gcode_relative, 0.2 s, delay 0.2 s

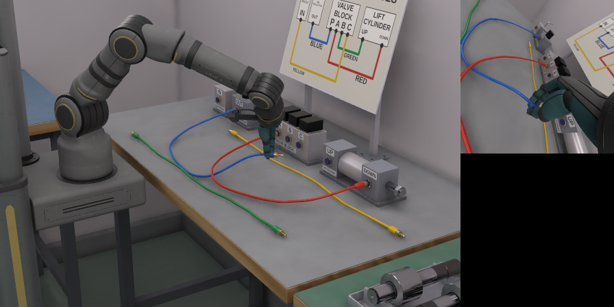R 421 -269 948, 2 -1 -100, 65 76 0, 7, tips 13 30 104, 20 50 105, 6 50 105. Base. Camera -462 -1636 1617, 46 80 -38, 87 -50 -1

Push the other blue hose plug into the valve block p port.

G91 G1 X17.4 Y52.5 Z-1.5 A-0.3 B-0.3 C10.5 S0.0
